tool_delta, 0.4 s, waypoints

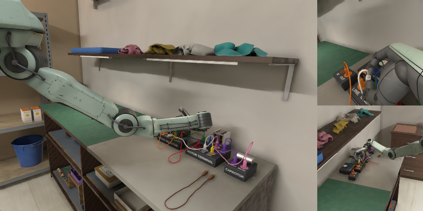R 84 382 1004, -67 65 36, 35 -15 92, 0, tips 23 43 129, 30 67 131, 8 54 75, -14 52 67. Base. Camera 468, 1 25 97, 100 -3 0

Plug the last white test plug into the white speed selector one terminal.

R498500501500499500500t500508496i495491496m500499501r500499500 B500500500
